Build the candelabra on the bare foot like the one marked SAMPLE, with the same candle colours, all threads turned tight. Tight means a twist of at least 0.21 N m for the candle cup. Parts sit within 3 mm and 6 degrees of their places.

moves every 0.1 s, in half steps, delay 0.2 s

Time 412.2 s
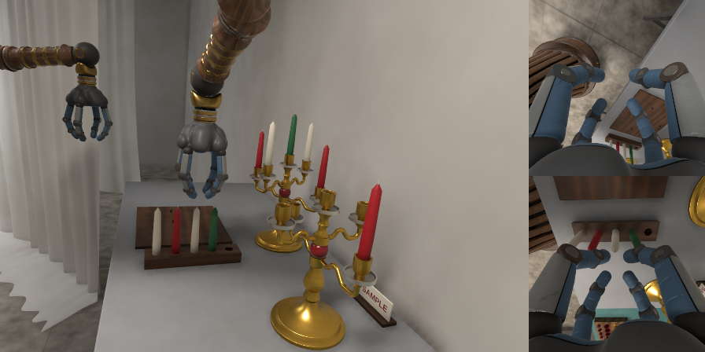C514 R461566454500600499589500455037t500472679i528500679m501528679r472500679e485454361 L341553548500600500496500600059t500540679i539500679m500461679r461500679e237494546

hold
hold
hold
hold
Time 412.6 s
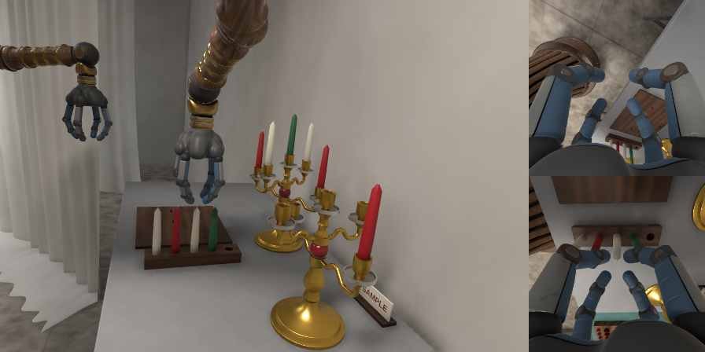C514 R460570454500600500589500455037t500472679i528500679m501528679r472500679e485456363 L341553548500600500496500600059t500540679i539500679m500461679r461500679e237494546

hold
R501498496
hold
R500500498
hold
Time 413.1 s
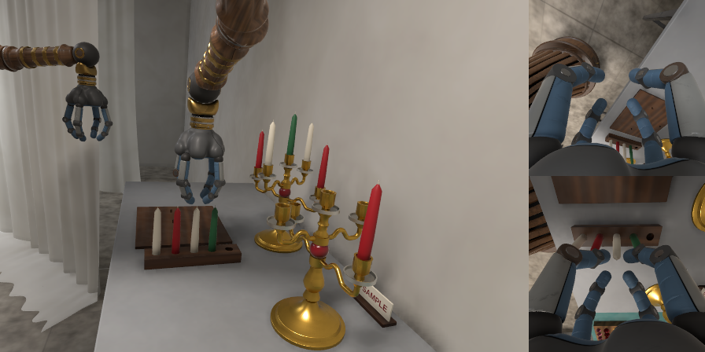C514 R461569454500600500589500455037t500472679i528500679m501528679r472500679e485456362 L341553548500600500496500600059t500540679i539500679m500461679r461500679e237494546

hold
R500512498
R500528498
R499550496
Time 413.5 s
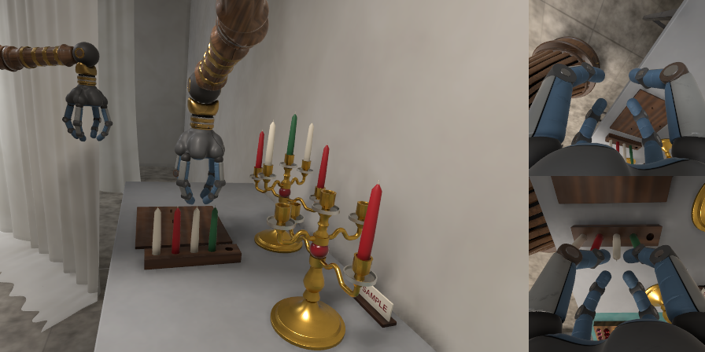C514 R461570455500600500589500455037t500472679i528500679m501528679r472500679e485456362 L341553548500600500496500600059t500540679i539500679m500461679r461500679e237494546

R500566498e495544515
R500570498e495542515
R500562498e494542510
R499546496e494534510
